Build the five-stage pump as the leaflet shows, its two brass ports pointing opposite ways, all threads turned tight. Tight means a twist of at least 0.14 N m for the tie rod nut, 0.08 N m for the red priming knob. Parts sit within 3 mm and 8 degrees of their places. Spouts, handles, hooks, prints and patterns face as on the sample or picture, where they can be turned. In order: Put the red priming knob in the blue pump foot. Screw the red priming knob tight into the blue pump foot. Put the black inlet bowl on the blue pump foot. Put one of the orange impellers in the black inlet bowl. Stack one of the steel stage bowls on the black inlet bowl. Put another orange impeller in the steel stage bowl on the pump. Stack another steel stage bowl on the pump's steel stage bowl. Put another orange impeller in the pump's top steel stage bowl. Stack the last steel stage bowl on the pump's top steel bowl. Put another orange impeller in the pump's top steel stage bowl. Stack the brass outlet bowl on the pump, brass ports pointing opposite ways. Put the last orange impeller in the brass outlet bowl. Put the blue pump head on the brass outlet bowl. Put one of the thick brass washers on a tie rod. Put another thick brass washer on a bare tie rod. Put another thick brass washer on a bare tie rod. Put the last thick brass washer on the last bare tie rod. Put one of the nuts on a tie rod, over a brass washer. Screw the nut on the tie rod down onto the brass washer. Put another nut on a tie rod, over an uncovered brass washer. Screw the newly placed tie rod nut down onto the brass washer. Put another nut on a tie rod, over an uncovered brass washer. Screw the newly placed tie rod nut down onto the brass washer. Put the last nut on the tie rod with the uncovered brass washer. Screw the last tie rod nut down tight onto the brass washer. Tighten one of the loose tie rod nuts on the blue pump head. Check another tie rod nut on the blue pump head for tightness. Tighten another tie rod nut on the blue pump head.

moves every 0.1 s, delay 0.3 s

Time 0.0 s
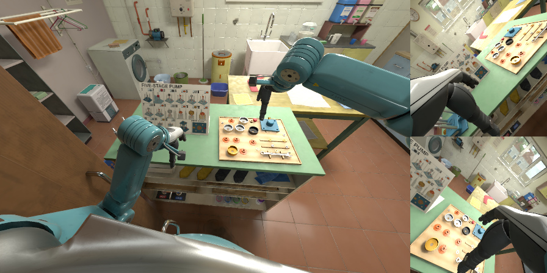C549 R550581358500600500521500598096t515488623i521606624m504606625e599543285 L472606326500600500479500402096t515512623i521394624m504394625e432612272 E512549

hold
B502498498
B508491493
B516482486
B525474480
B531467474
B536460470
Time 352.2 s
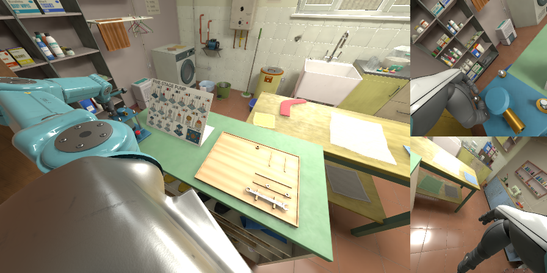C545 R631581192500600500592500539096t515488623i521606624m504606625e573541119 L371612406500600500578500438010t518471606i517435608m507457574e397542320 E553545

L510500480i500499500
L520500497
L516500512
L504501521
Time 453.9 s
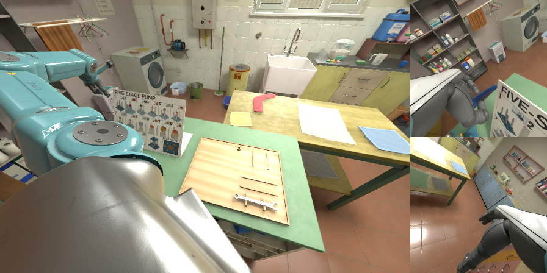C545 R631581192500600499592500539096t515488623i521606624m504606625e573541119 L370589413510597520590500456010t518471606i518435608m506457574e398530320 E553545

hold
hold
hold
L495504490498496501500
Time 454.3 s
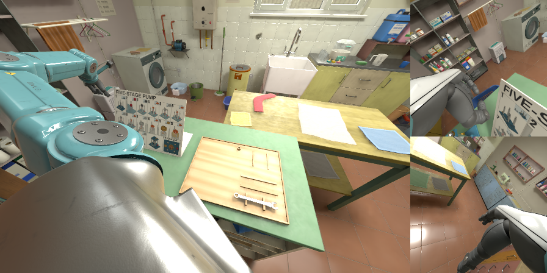C545 R631581192500600500592500539096t515488623i521606624m504606625e573541119 L370588413510597521590500455010t518471606i518435608m506457574e398530320 E553545

L488508480496491501500
L482512470494487502500
L478514463492485502500
L477516460491484502500
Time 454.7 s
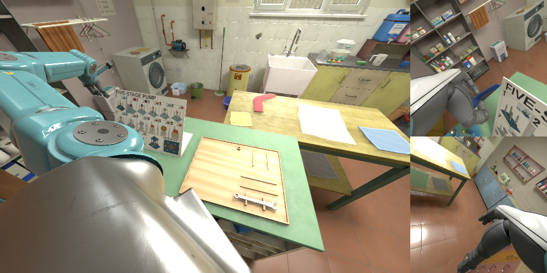C545 R631581192500600500592500539096t515488623i521606624m504606625e573541119 L368589410509598519591500459010t518471606i518435608m506457574e398529319 E553545

L476516460492483502500
L476516460492483502500
L478516463492484501500
L485517474494489500500
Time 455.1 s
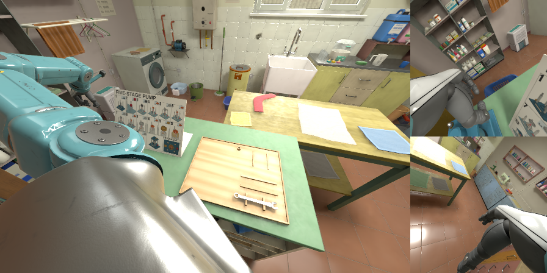C545 R631581192500600500592500539096t515488623i521606624m504606625e573541120 L359596394503599510598499480010t518471606i518435608m506457574e396527316 E553545

L492517486496494500500
L497511495
L499504499
L500501500
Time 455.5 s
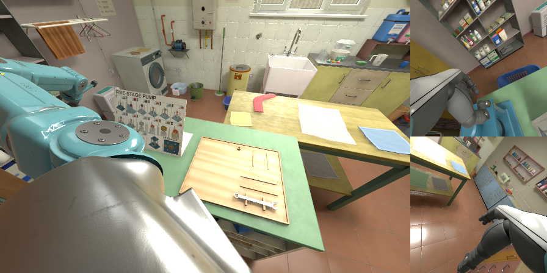C545 R631581192500600500592500539096t515488623i521606624m504606625e573541120 L351603381501600501600499499010t518471606i518435608m506457574e396527314 E553545

hold
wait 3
L501507500
L501515499
L500517499
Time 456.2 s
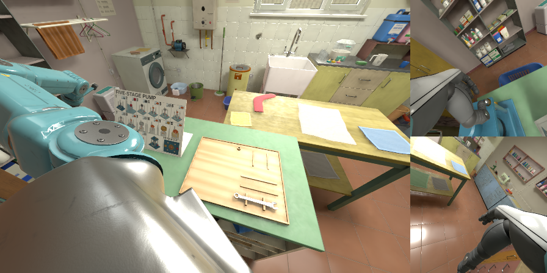C545 R631581192500600500592500539096t515488623i521606624m504606625e573541120 L350605380500600500600500501010t518471606i518435608m506457574e396529315 E553545

L500514500
L500508500
L500503500
hold
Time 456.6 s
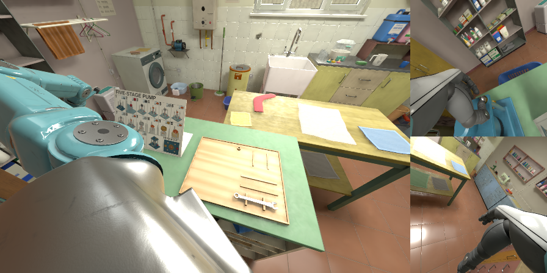C545 R631581192500600500592500539096t515488623i521606624m504606625e573541120 L351610380500600500600500500010t518471606i518435608m506457574e396531316 E553545

hold
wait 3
L507500496
L512500494
L509499504
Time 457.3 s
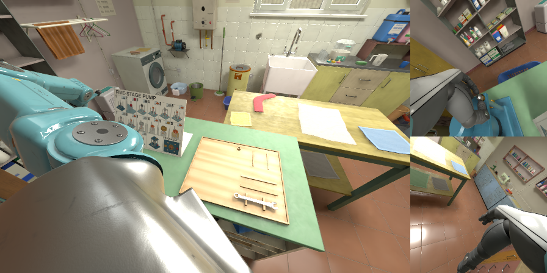C545 R631581192500600500592500539096t515488623i521606624m504606625e573541120 L351612380500600500600500500010t518471606i518435608m506457574e396532317 E553545

L503500516500500500500i500502499
L490501516
L480502505i500504498
L482500489i500502500
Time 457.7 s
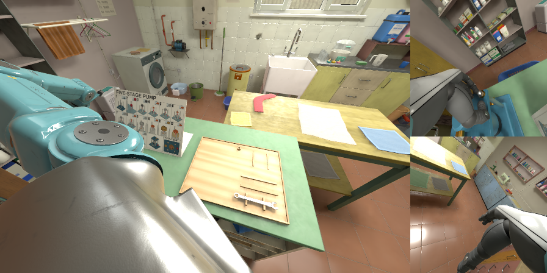C545 R631581193500600500592500539096t515488623i521606624m504606625e573541120 L353611380500600500600500501012t518471606i517432609m506457574e396530316 E553545

L495499480i500501500
L510499483i500500501
L520499492t493499500
L518500510
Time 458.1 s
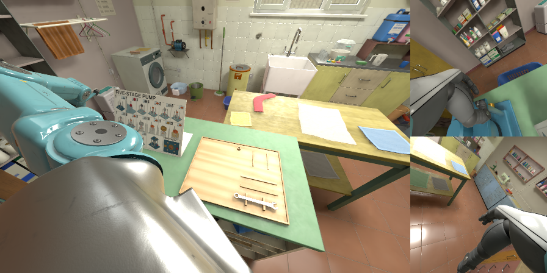C545 R631581192500600500592500539096t515488623i521606624m504606625e573541119 L348612381500600501600500500011t522472606i518435608m506457574e397533318 E553545

L505501520t499500500
L490502518i500502499
L480502505i501503498
L482499489i500501499
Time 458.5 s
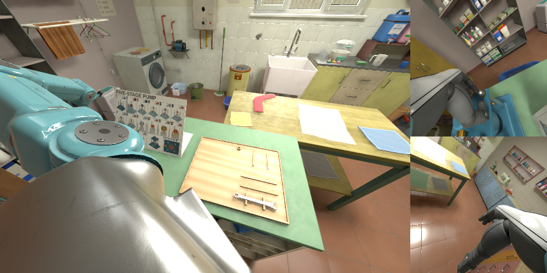C545 R631581193500600500592500539096t515488623i521606624m504606625e573541120 L353611380499600500600501501011t517471607i517433609m506457574e396530317 E553545

L495499480
L510500483
L520499493
L518500511
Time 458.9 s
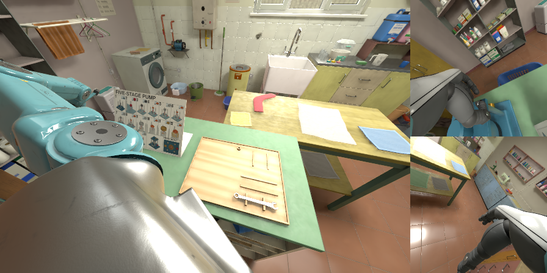C545 R631581192500600500592500539096t515488623i521606624m504606625e573541119 L348612381500600501600500500011t521472607i518435607m506457574e397533318 E553545

L505500520
L491501518
L480502505
L482500489
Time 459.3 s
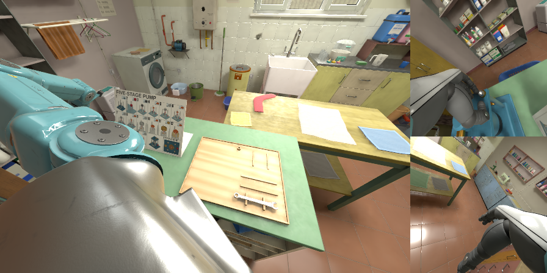C545 R631581193500600500592500539096t515488623i521606624m504606625e573541120 L353611380499600500600501501012t517471607i517432608m506457574e396529317 E553545

L494499480
L504500488
L509500499
L509500506t498498499
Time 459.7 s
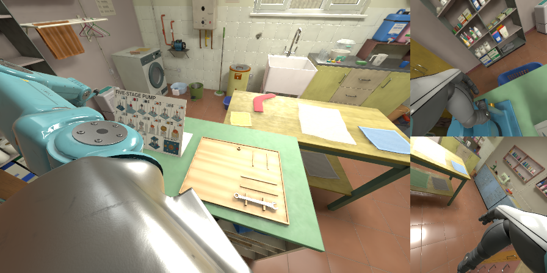C545 R631581192500600500592500539096t515488623i521606624m504606625e573541119 L348612381500600501600500500012t521472607i517435608m506457574e397533319 E553545

L505501504t500499500
L501500501
hold
hold
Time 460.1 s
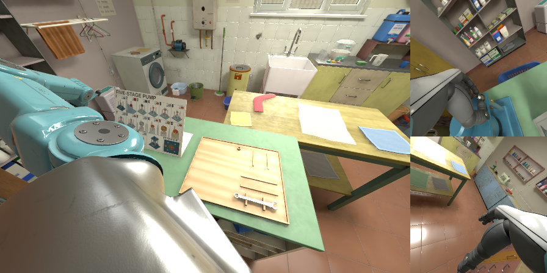C545 R631581192500600500592500539096t515488623i521606624m504606625e573541119 L351612380500600500600500501010t517471606i517435608m506457574e397531317 E553545

hold
L506500495
L511500493
L508499503
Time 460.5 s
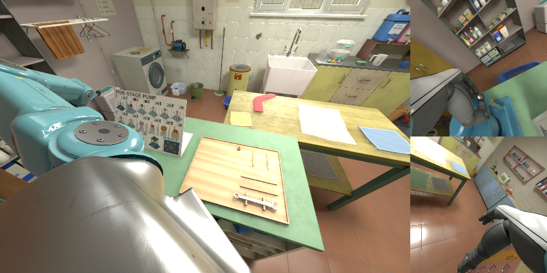C545 R631581192500600500592500539096t515488623i521606624m504606625e573541120 L351612380500600500600500501010t517471607i517435608m506457574e397531318 E553545

L503501516
L490501517
L480502506i501504499
L481500489
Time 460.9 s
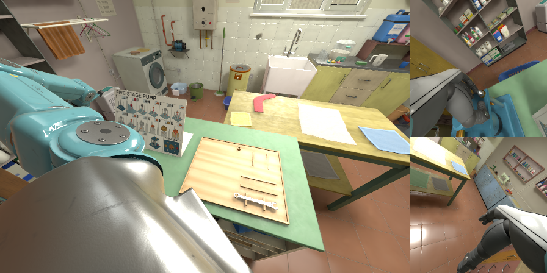C545 R631581193500600500592500539096t515488623i521606624m504606625e573541120 L353611380499600500600501501011t517471607i517432609m506457574e397529317 E553545

L494500480i500501500
L510499483
L520499492t494498499i500499500
L518500510
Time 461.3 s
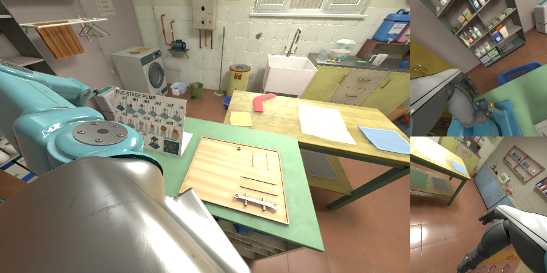C545 R631581192500600500592500539096t515488623i521606624m504606625e573541119 L348612381501600501600499500011t521472607i518436608m506457574e397532319 E553545

L506501520
L490501518
L479502506i500504499
L481500489i500502500
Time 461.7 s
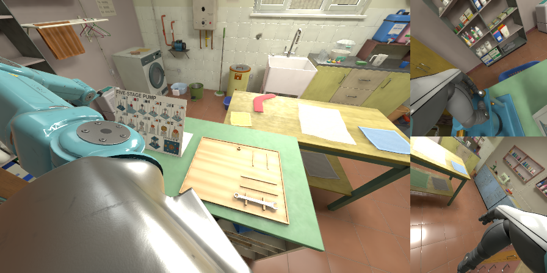C545 R631581193500600500592500539096t515488623i521606624m504606625e573541120 L353611380499600500600501501011t517471606i517432608m506457574e397529317 E553545

L494499481t501500500
L505499487
L509499498t495498499
L509500505t497499499
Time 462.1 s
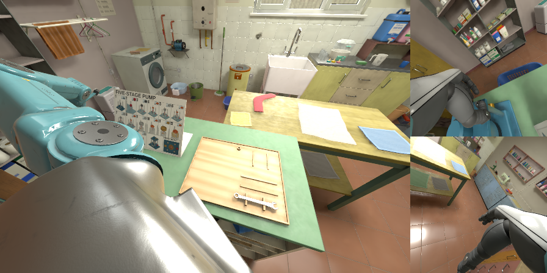C545 R631581192500600500592500539096t515488623i521606624m504606625e573541119 L348612381501600501600499500011t521472607i518435608m506457574e397532319 E553545

Lt499500500
hold
L500500500
hold
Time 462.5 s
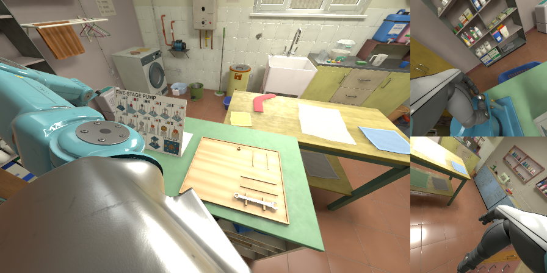C545 R631581192500600500592500539096t515488623i521606624m504606625e573541120 L351612380500600500600500501010t517471606i518435608m506457574e397530318 E553545

hold
hold
L500500500501492500500
L499501499502485500500
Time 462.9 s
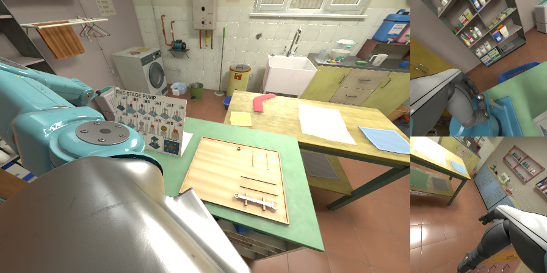C545 R631581192500600500592500539096t515488623i521606624m504606625e573541120 L351612380500600500600500501010t517471606i518435608m506457574e397530318 E553545

L500501500503482500500
L500500500503482501500
L501500500502482501500
L500500499502483501500
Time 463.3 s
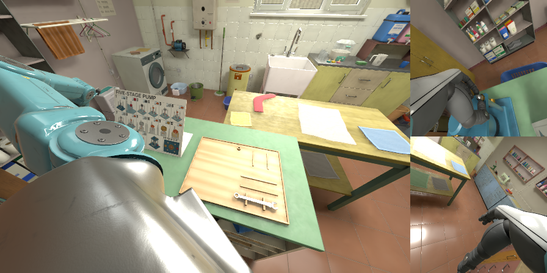C545 R631581192500600500592500539096t515488623i521606624m504606625e573541120 L351612380500600502599500514010t517471606i518435608m506457574e398531320 E553545

L501500500503483501500
L501500500503482501500
L500500500502482502500
L500500500502482502500
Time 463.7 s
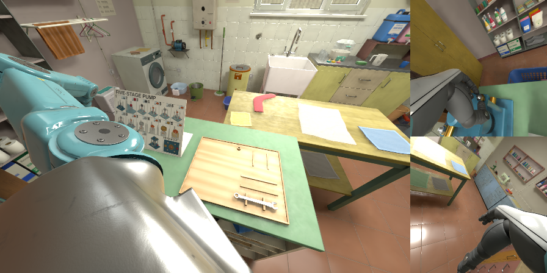C545 R631581192500600500592500539096t515488623i521606624m504606625e573541120 L351612380498600506592500539010t517471606i518435608m506457574e400534324 E553545

L501500500502483502500
L501500500502484501500
L501500500501490501500
hold
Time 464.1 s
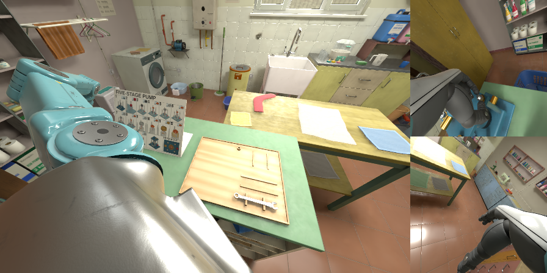C545 R631581192500600500592500539096t515488623i521606624m504606625e573541120 L351612380493599508578500562010t517471606i518435608m506457574e404538330 E553545

hold
L499500500500500500500
hold
hold
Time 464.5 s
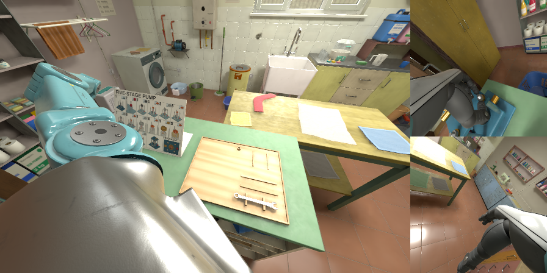C545 R631581192500600500592500539096t515488623i521606624m504606625e573541119 L351612380491599509570500571010t517471606i518435608m506457574e407541333 E553545

hold
Lt500497500i500503500
Lt500495500i500505500
hold
Li501505500
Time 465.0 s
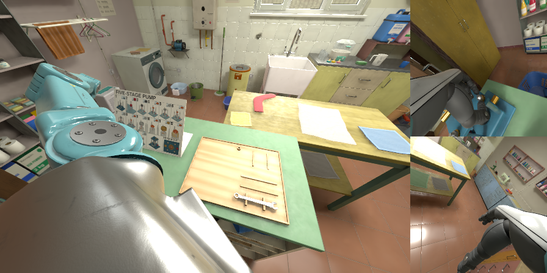C545 R631581192500600500592500539096t515488623i521606624m504606625e573541120 L351612380491599509570500571010t517471606i518435608m506457574e408542333 E553545

Li501505500
Lt500498500i500501500
Lt501500500i500501499
Lt501491494i502511493m500500498
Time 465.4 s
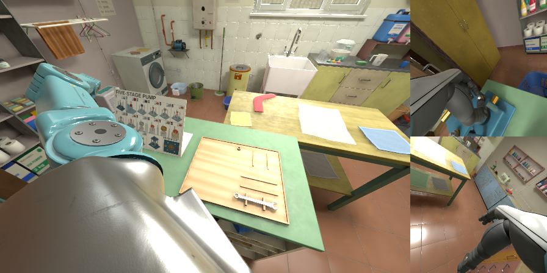C545 R631581192500600500592500539096t515488623i521606624m504606625e573541120 L351612380491599509570500571003t517466607i518440608m506457574e408542333 E553545

Lt503481487i505521485m500500497
Lt504474480i507527478
Lm500500497
Lt504472480i507527478m500500497
Lm500500497
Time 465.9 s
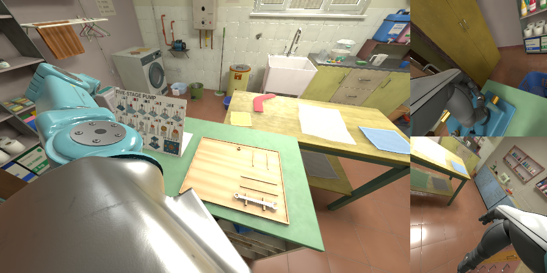C545 R631581192500600500592500539096t515488623i521606624m504606625e573541120 L351612380491599509570500571001t518466606i518442608m506456572e408542333 E553545

Lt505473479m500500497
Li507528477m500500497
hold
Lm500500497
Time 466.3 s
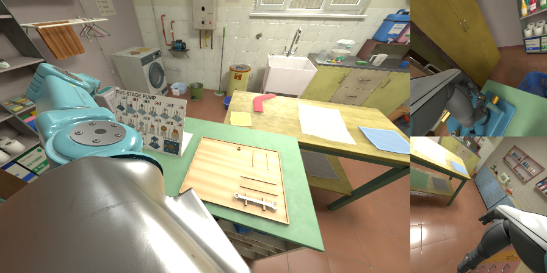C545 R631581192500600500592500539096t515488623i521606624m504606625e573541120 L351612380491599509570500571001t517465607i518442609m507456569e408542334 E553545

hold
hold
L500501500500505500500i507528476m500499498
L500501500500510500500
L500501500500513500500
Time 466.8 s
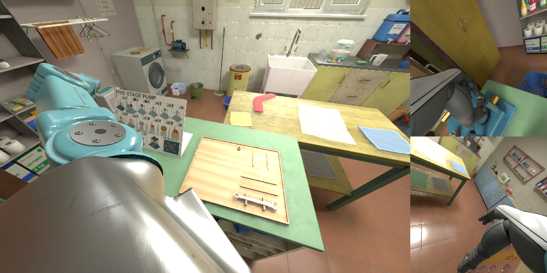C545 R631581192500600500592500539096t515488623i521606624m504606625e573541120 L351612380491599509570500571001t517465607i518441609m507456565e408542334 E553545

L500501500500514500500
L500501500500514500500
L500501500500513500500
L500501500500513500500e491493486
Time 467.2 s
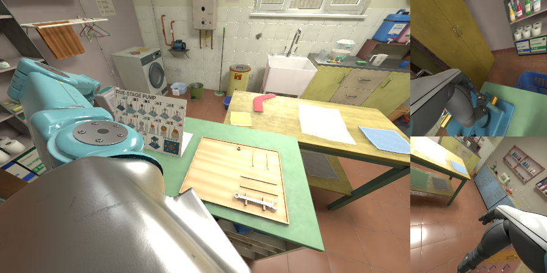C545 R631581192500600500592500539096t515488623i521606624m504606625e573541120 L351612380492599510579500561001t517464606i518441609m507455563e404538330 E553545

L500501500500514500500
L500501500500514499500
L500501500500513500500
L500501501500513500500
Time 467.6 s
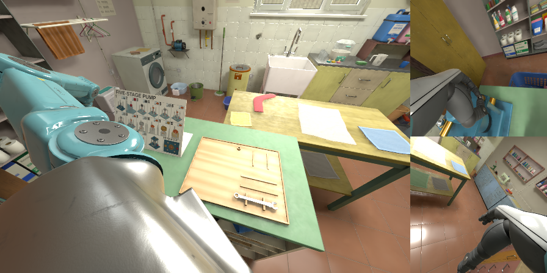C545 R631581193500600500592500539096t515488623i521606624m504606625e573541120 L351612380494599511589500545001t518465607i518441609m507455563e400534324 E553545

L500501501499514500500
L500501501500514500500
L500501501500514500500
L500501501500513500500
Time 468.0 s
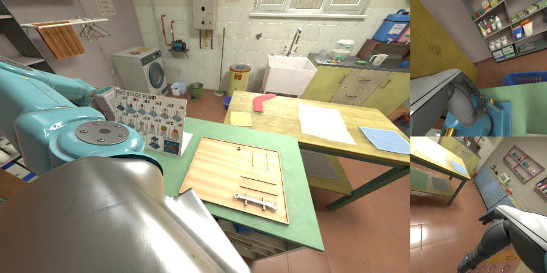C545 R631581193500600500592500539096t515488623i521606624m504606625e573541120 L351612380496599512596500527001t519465607i518441609m507455563e398531320 E553545

L500501502500513500500
hold
L500501502500504499500
hold
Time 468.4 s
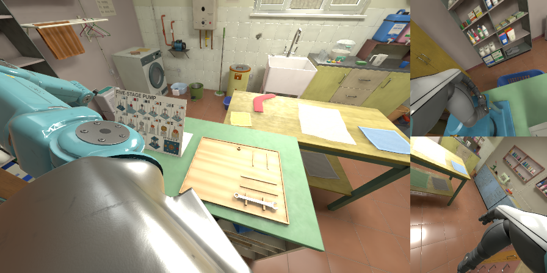C545 R631581193500600500592500539096t515488623i521606624m504606625e573541120 L351612380498599512600501509002t521465607i518441609m507455563e396529315 E553545

hold
L501501503500500500500
hold
hold
L500501501t499473478
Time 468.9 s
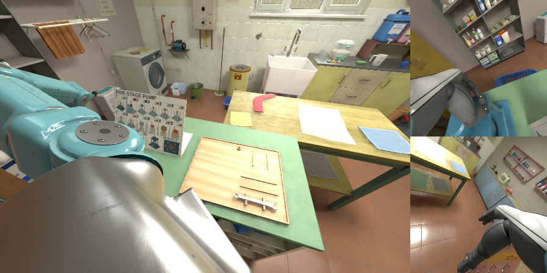C545 R631581193500600500592500539096t515488623i521606624m504606625e573541120 L350612380499599512600500503002t522465607i518441609m507455563e395528314 E553545

hold
hold
hold
L500500500
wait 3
Lt499479486i505522484
Lt499493496i501508496
Lt500501500i500499500
Lt500502500i500498500
Li500497500
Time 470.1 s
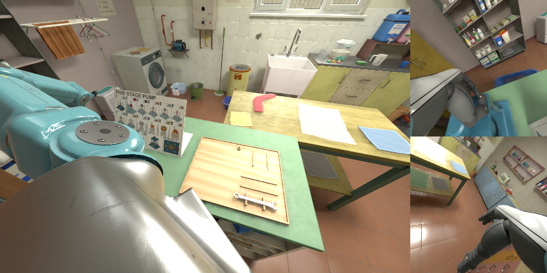C545 R631581192500600500592500539096t515488623i521606624m504606625e573541120 L350612379499599512600500504002t521465607i518441609m507455563e395528313 E553545

Lt500503500i499497500
Lt499506500i499494500m500501502
Lt498505499i499496499m500501506
Lt498503500
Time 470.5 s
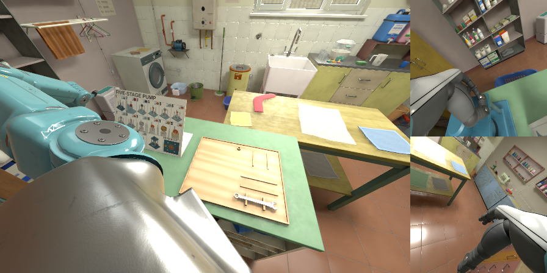C545 R631581192500600500592500539096t515488623i521606624m504606625e573541120 L350612379499599512600500503004t521467607i518439609m507455563e395528313 E553545

Lt498500500i500500499m500500506
Lt498499500m500500506
hold
hold
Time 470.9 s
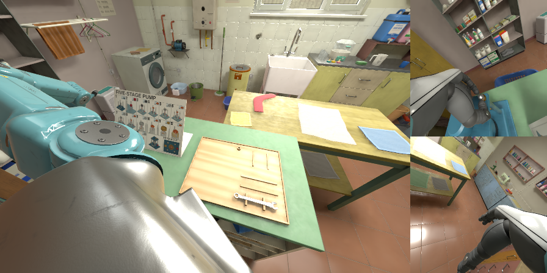C545 R631581192500600500592500539096t515488623i521606624m504606625e573541120 L350612379499599512600500503011t519472606i517435608m507457569e395528313 E553545

L500490501
L500478502t500501500
L500466500
L499462497499502500500
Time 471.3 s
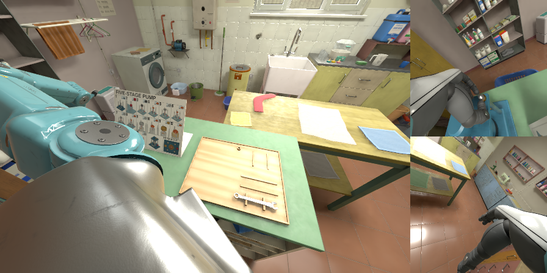C545 R631581192500600500592500539096t515488623i521606624m504606625e573541120 L350611379499599512600500503010t518471606i517435608m507457574e395528313 E553545

L496476491495507500500
L493494484491512501500
L491504481489514502500
L491505480489515502500
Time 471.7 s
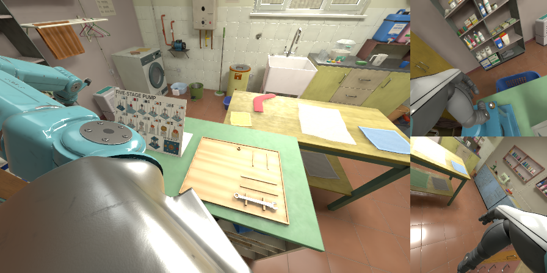C545 R631581192500600500592500539096t515488623i521606624m504606625e573541120 L350598379499599511600500501010t518471606i517435608m507457574e395522309 E553545

L491505479489515502500
L491505479489514502500
L492506480489514502500
L492506481490513502500
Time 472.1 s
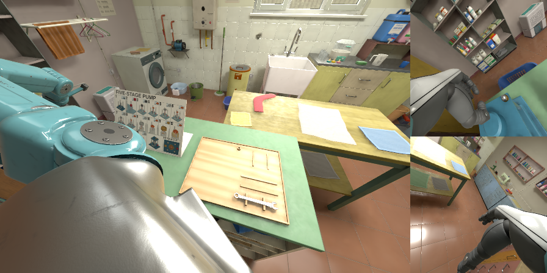C545 R631581192500600500592500539096t515488623i521606624m504606625e573541120 L346599370498600495598501480010t518471606i517435608m507457574e394520305 E553545

L494510486493510502500
L497514493496506501500
L499511497
hold
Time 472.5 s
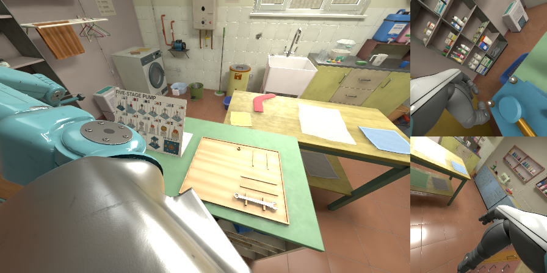C545 R631581192500600500592500539096t515488623i521606624m504606625e573541120 L343601361492598481592500461010t518471606i517435608m507457574e393518301 E553545

hold
hold
hold
hold
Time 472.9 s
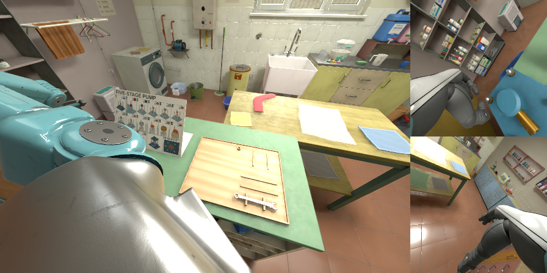C545 R631581192500600500592500539096t515488623i521606624m504606625e573541120 L342605360491597479591500458010t518471606i517435608m507457574e392520301 E553545

hold
L500508500500500501500
L500515500
L500517501
L500514501
L500509500
